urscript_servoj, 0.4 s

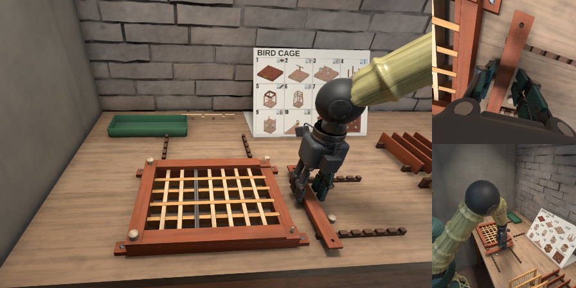R joints 154 27 25 130 -50 -47 61, 547 -171 39, 0 0 -100, -13 -99 0, 44. Torso joints 409. Camera 190 154 450, 80 -20 -57, -21 -98 4
servoj([2.6866, 0.4782, 0.4358, 2.2729, -0.8767, -0.8143, 1.0578])
rq_move(156)
set_torso([0.409])

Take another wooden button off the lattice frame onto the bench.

servoj([2.6947, 0.4452, 0.5352, 2.1944, -0.7779, -0.9063, 1.0455])
rq_move(183)
